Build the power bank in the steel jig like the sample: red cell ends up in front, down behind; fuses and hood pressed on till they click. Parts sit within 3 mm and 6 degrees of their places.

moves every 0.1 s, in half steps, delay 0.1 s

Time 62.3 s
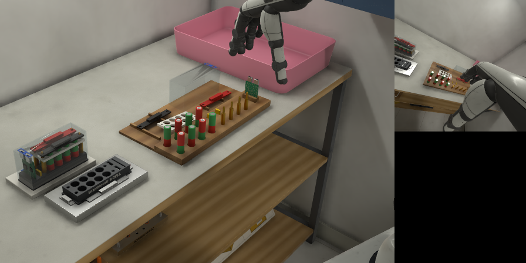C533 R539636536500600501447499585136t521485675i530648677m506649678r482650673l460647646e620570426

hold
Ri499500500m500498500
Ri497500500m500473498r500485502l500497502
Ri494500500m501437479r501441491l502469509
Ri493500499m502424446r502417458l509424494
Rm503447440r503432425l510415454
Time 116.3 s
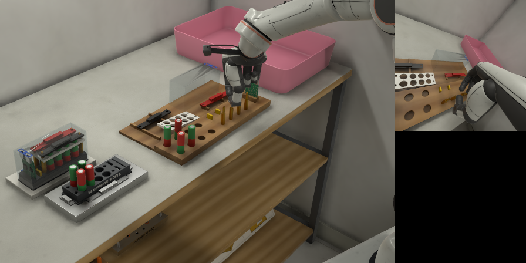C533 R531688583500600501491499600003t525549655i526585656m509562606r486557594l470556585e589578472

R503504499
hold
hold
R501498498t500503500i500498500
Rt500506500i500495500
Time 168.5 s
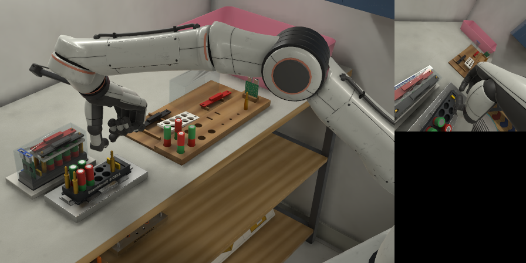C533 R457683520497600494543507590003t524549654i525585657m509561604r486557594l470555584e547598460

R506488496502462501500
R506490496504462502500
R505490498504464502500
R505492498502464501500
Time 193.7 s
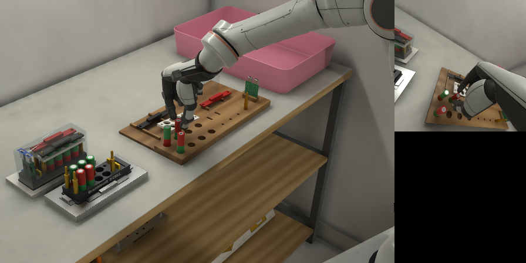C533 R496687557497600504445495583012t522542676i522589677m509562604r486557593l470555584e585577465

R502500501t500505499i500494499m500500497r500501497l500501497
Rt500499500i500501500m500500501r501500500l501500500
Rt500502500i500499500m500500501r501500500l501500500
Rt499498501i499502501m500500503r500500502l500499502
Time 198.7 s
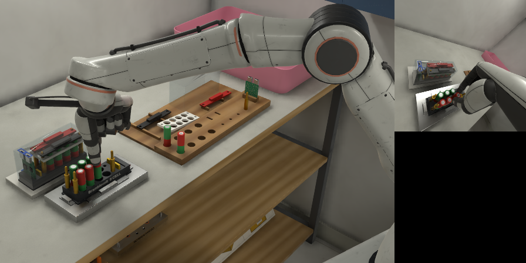C533 R452679506499600505495495600003t522549677i523583678m510564589r485561579l469559572e556588450

R503504499
R502504501
R502504501
R503506499
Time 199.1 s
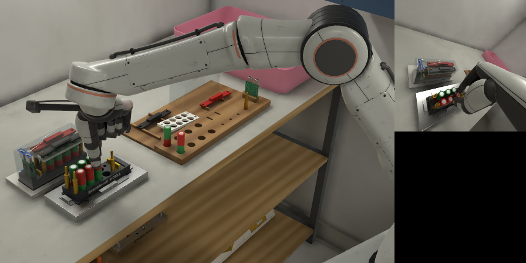C533 R452681506499600505495495600003t522549677i523583678m510564589r485561579l469559572e556588450

R503508499
R503510499
R503508499
R503506499
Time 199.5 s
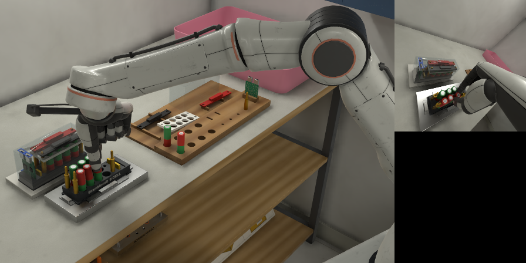C533 R452683506499600505495495600003t522549677i523583678m510564589r485561579l469559572e555589450

R503506499
hold
hold
Rt501509497i501491497
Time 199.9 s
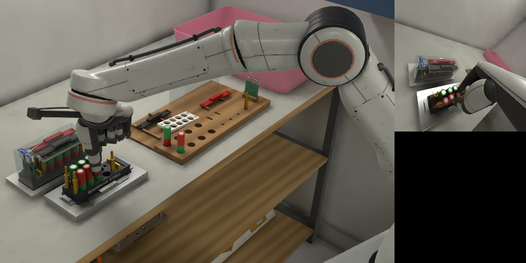C533 R452684506499600505495495600003t522549677i523583678m510564589r485561579l469559572e555589450

Rt500503499i500497499
Rt500499500i500501500
Rt500499500i500501500
Rt500498500i500502500
Rt500498500i500502500
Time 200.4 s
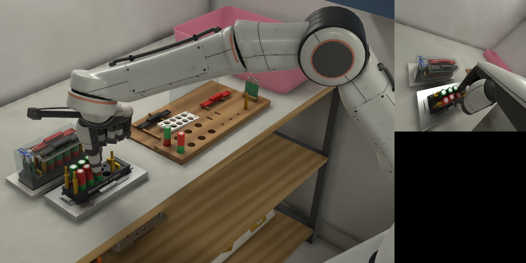C533 R452684506499600505495495600007t522547677i523585679m510564589r485561579l469559572e555589450

Rt500494500i499506500m500500503r500499502l500499502
Rt500496500m500497506r500498506l501498505
Rt500498500i499503500m500496508r500498505l500499504
Rm499500507r500498509l501498507
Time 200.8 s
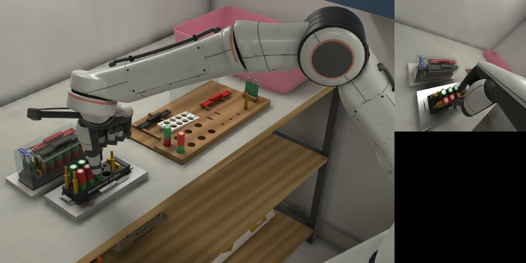C533 R452684506499600505495495600012t522542677i522591679m510561595r486559584l469557577e555589450

R502494501m499501506l501500505
R502484501m499501506r500499506l500501504
R504470502m500499505r500500503l501500502
R508450506m500500503r500500502
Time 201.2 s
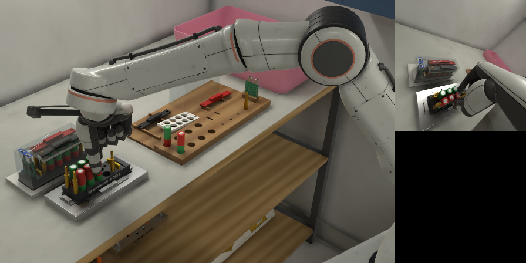C533 R452681506499600505495495600012t522542677i522591679m509561603r486557592l469557582e556588450

R517436516500498500500m500501502r500500502l501499501
R534428535500496500500r500500501l500499501
R550432554500496500500t500498500i500502500m500500501l500499501
R560446567500494500500t500492500i500508500l501499501
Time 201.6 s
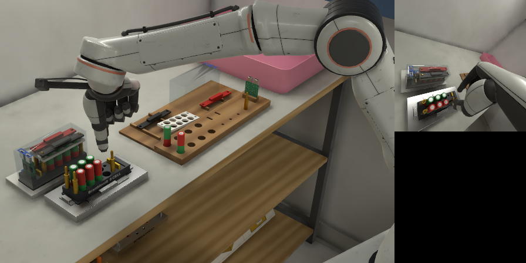C533 R458667513499600505493495600013t522542677i522591679m509562605r486557594l469556584e564583451

R565462574500492500500t500498500i500502500l501500501
R570478578500492500500t500499500i500501500
R573490582500494500500
R571504581500494500500
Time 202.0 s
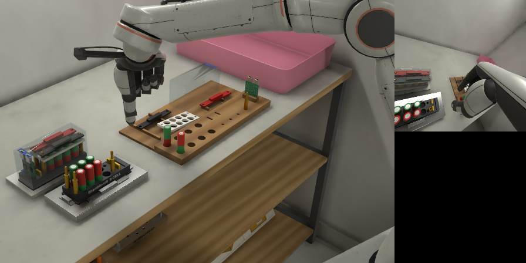C533 R473662530499600505487495599018t522539677i522594679m509562605r486557594l470556585e575577455

R569518575500494500500
R566538572502494501500
R556550561502494501500
R540560542
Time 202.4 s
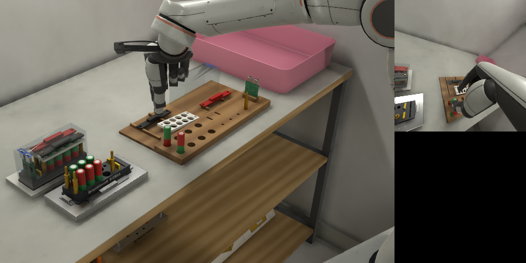C533 R486670546499600504482496598018t522539677i522594679m509562605r486557594l470556585e581576458

R522558523502498501500
R509546509
R505530502
hold
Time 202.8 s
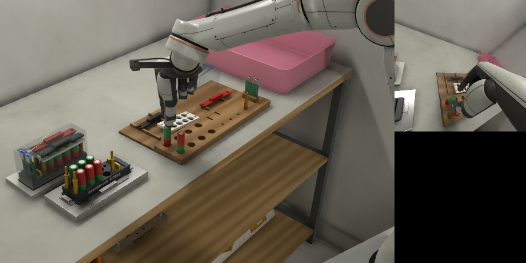C533 R489680549498600504481495598018t522539677i522594679m509562605r486557594l470556585e580577461

hold
hold
R503498499
R503500499
R503508499
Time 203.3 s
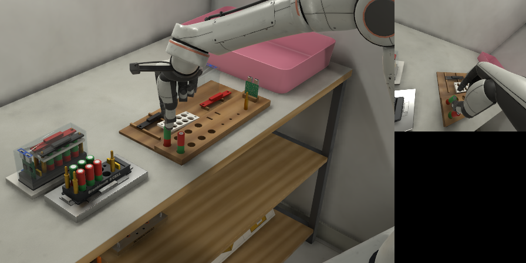C533 R489680549498600505481495598018t522539677i522594679m509562605r486557594l470556585e579577461

R503516499
R503522499
R503522499t500504500i500496500
R503516499t500504499i500495499m500500499r500500499
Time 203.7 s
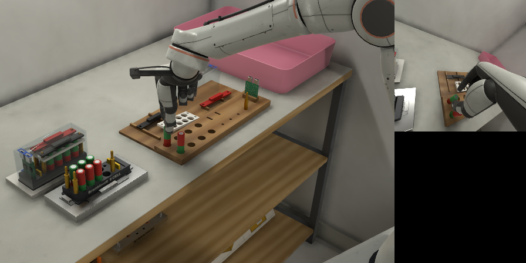C533 R489684549498600505481495598018t522539677i522594679m509562605r486557594l470556585e578578462

R503510499500500500500t500508498i500491497m500500497r500501497l500500497
R503506499t500501500i500497499m500501500r501500500l501500500
Rt500503499i500496499m500500499r500500499l500500499
R503500499t501507499i501493499m500500496r500500496l500501497
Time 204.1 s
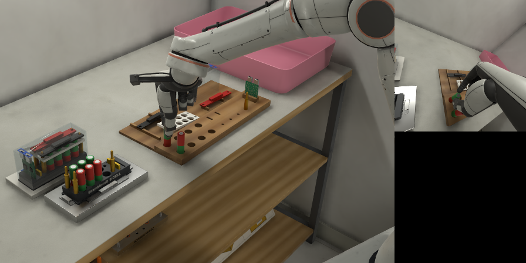C533 R489687549499600505481495598009t522544676i522587677m509562604r486557593l470556583e577578462

Rt499499501i499502501m500500502r499500501l500500501
Rt499495501i499505501
Rt500499500i500501500m500500503r500500502l501499502
Rt501509498i501491498m500500496r500501496l500501497
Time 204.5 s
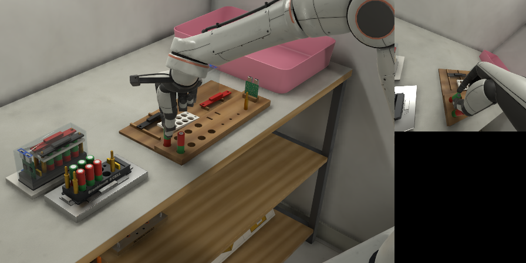C533 R489687549499600505481495598010t521544676i522588678m509562605r486557593l470556584e577578462

Rt501513497i502488497r500500496l501501496
Rt499497501i499504501m499500502r500500502l500500502
Rt499500500i500501500m499500503r500500503l500499503
Rt500505499i500496499m500500498r500501499l500500499
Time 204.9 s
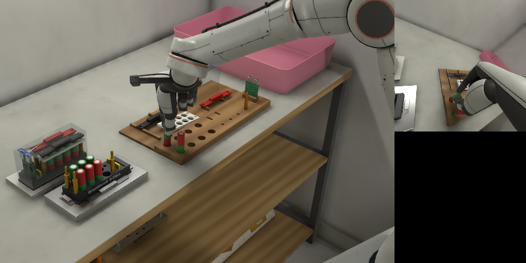C533 R489687549499600505481495598005t522547676i522586677m509562604r486557592l470556583e577578462

Rt501510497i501490497r500500496l501501496
Rm500500495r500500496
Rt501509498m500500496r500500496l501501497
Rm500500496r500501496l501501497
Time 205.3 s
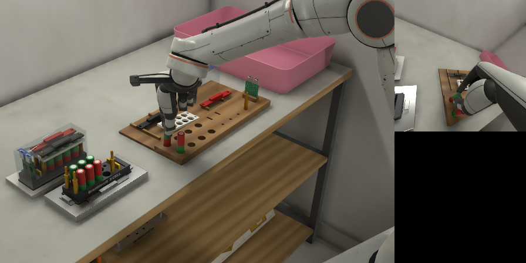C533 R489687549499600505481495598003t522549675i522584677m509562599r486557589l470557580e577578462

Rm500500496r500501496l501501497
R502494501i501492498m500500496r500501496l500501497
R502486501m500500496r500501496l500501497
R503472499t500509498i501491498m500500496r499501496l500501497
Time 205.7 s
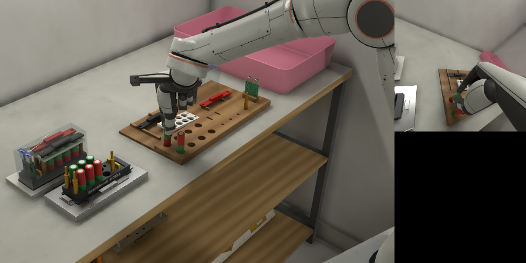C533 R489687549499600505481495598003t522549676i522584677m509562594r486558584l470558576e577578462

R500450496m500501496l500501497
R492434490500496500500t501510497i502490497m500501497r499502498
R478424477500488500500
R462422463500480500500
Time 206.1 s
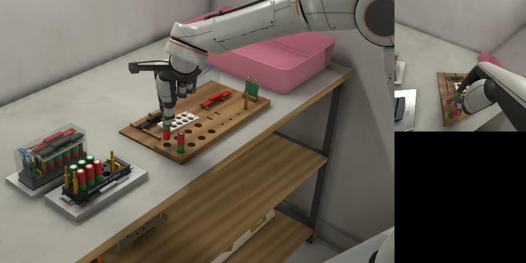C533 R487676548498600505479495598003t521549676i523584677m509563590r485560580l469559572e581576459

R449430448500472500500
R440446440498468499500
R432462436500466500500
R430474433500464500500
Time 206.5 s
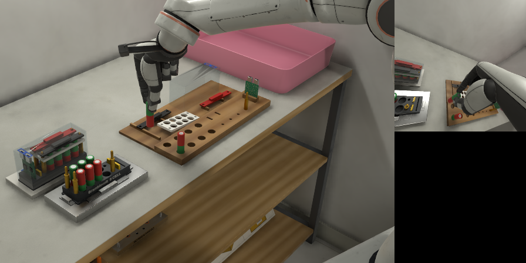C533 R475662536498600505459495591003t521549676i523584677m509563590r485560580l469559572e582575455

R430492431499464502500
R432506436499466502500
R435528440497468501500
R442546445497470503500
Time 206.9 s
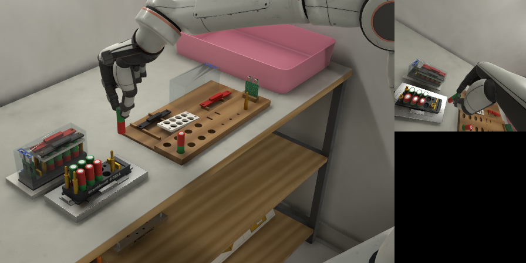C533 R459662522498600505436495577003t522549676i523584677m509563590r485560580l469559572e576577455

R462558463498478504500
R481558478498488504500
R495546491
R501530498
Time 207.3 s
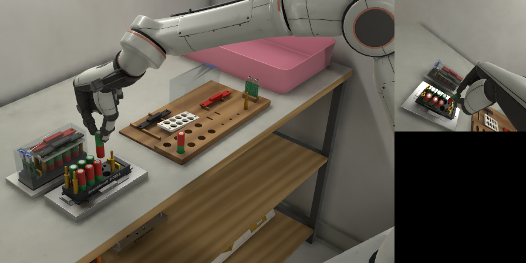C533 R451674515497600504426496567003t522549676i523584677m509563590r485560580l469559572e572579456

hold
hold
hold
hold
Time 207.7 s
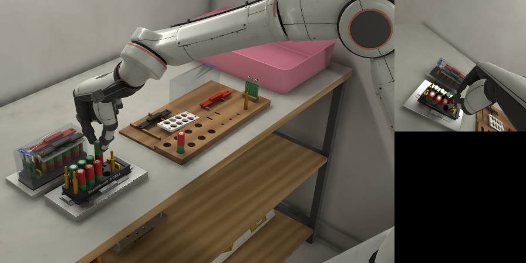C533 R451676515496600503426495568003t522549676i523584677m509563590r485560580l469559572e571579456

hold
R503498499
hold
R504498502
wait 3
R501500498502500501500
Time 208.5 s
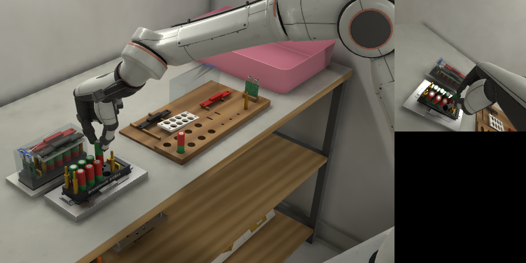C533 R451676515496600503426495568003t522549676i523584677m509563590r485560580l469559572e571580456

R502504496
R502508496
R501510498
R501510498
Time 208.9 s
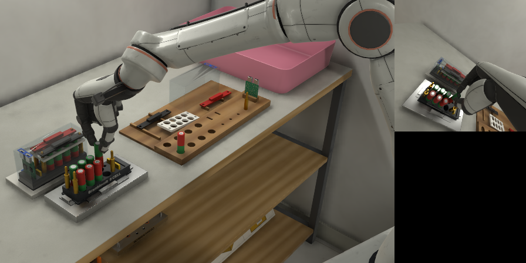C533 R451678514496600504426494568003t522549676i523584677m509563590r485560580l469559572e571580456

R503506499
R504504500
R504504500
R503506499
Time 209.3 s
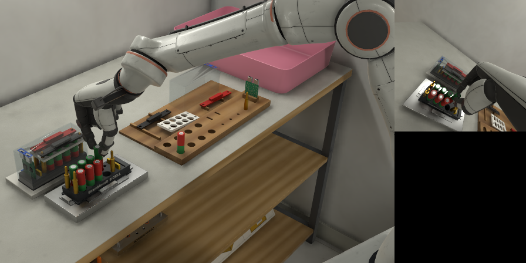C533 R451680514496600504426494568003t522549676i523584677m509563590r485560580l469559572e570580456

R503506499
R503508499
R503508499501500503500
R502508501
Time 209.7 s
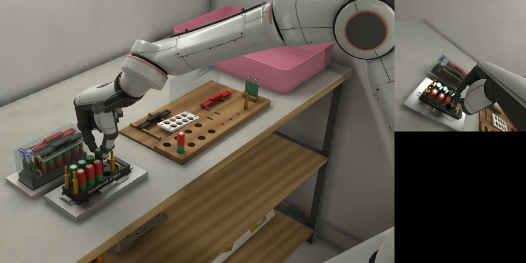C533 R451682514496600504426494568003t522549676i523584677m509563590r485560580l469559572e570580456

R502504501
R503504499
hold
R503500499
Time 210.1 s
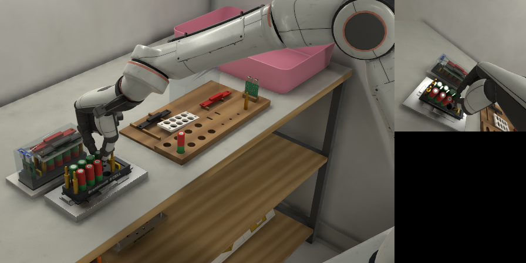C533 R451684514495600504427493568003t522549676i523583677m509563590r485560580l469559572e570581456

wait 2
Rt501508498i501493498
Rt500502500i500498500
Rt500499500i500501500
Rt500499500i500501500
Rt500498500i500502500
Rt500498500
Ri499502500
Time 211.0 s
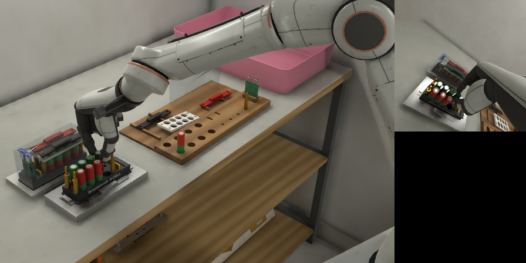C533 R451684514495600504427494568007t521546676i523586678m509563590r485560580l469559572e569581456

Rt500498500m500500503r500499502l500499502
Rt500498500i499502500m500499507r500498506l501496504
Rt500498500i499502500m500499505r501499505l500499506
R503494499m500499509r501498509l500499504
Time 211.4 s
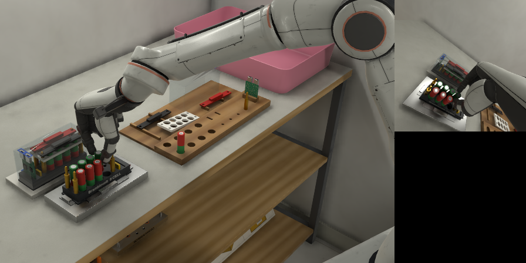C533 R451684514495600504427494568010t521544676i522589678m510562595r486559585l469557577e569581456

R503484499i499501500m500500507l500501505
R504468502t500499500m499500507r499499506l501500502
R509448504r499500503l501500502
R520438509498502499500m499500503l500500502
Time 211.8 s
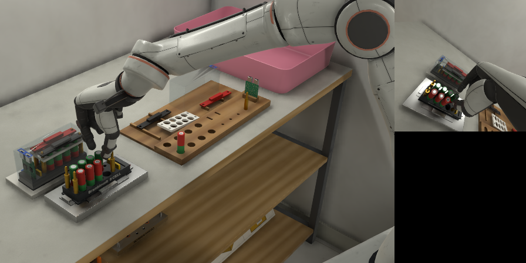C533 R452678515495600505427493568011t521543676i521590678m509562603r486557593l469557581e572579456

R547440526498506499500r500500501l500500502
R573452542500512500500t501496501i500504500l500500502
R589468551500514500500l501499501
R594484554498514499500l501499501
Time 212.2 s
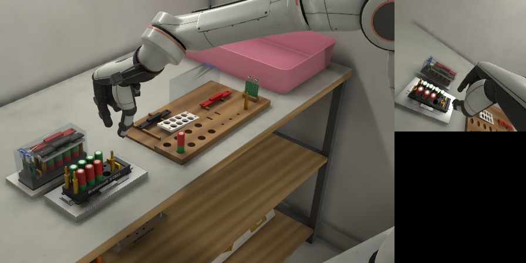C533 R466668523495600505432493573016t522540677i522593678m509562605r486557594l469557583e582575454

R597498557499514497500i500501500l501499501
R597508557499514497500
R597518557499516497500m499500500
R590528552501514498500
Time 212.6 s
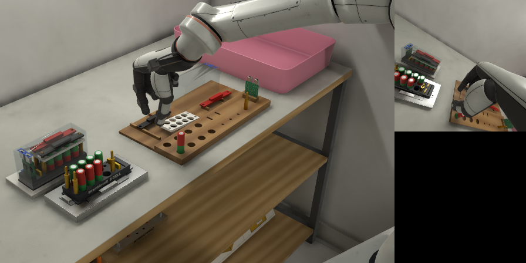C533 R486669535496600504440495580017t522539677i522593678m508562605r486557594l470556584e592572453

R571540541501510498500i500501500
R550546530501508498500l500500501
R528542515
R512530503i501501500m499500500
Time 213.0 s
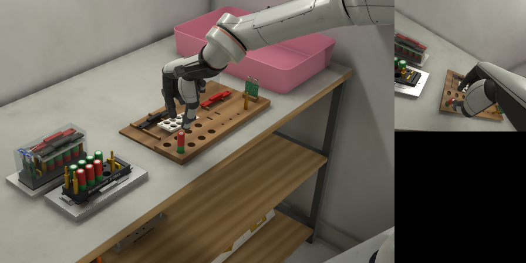C533 R498678542496600504445495583017t522539677i522594678m508562605r486557594l470556585e593572454

R503514499
hold
Rm499500500
hold
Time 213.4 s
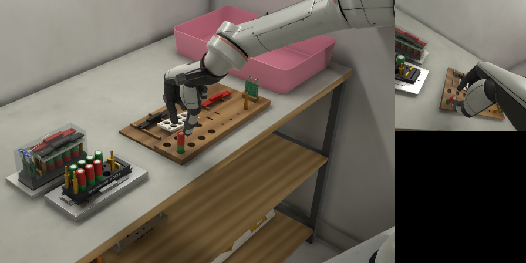C533 R498680542497600504445495583018t522539677i524594678m507562605r486557594l470556585e592572455

R503500499i501500500
R503508499
R503516499
R502520501i501500500
R502520501t500504499i499500500
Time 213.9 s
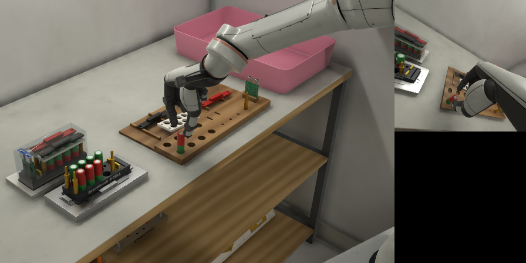C533 R498683542497600504445495583018t522539677i525594678m506562606r486557594l470556585e591572456

R503518499i499498500
R503512499t500503500
R501506498i500498500m499500500
Rt500499500i500501500
